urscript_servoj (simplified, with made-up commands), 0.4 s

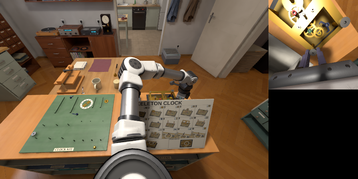R joints -6 103 112 90 77 69 -136, 695 -325 75, 1 0 -100, 83 -56 1, 24. Torso joints 669. Base. Camera 251 -2 663, 70 -2 -71, -3 -100 0
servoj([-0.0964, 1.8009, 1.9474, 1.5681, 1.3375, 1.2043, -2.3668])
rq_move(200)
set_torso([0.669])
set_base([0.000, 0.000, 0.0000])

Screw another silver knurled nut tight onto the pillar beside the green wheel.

servoj([-0.1063, 1.7740, 1.9162, 1.5687, 1.3703, 1.2335, -1.8292])
rq_move(255)
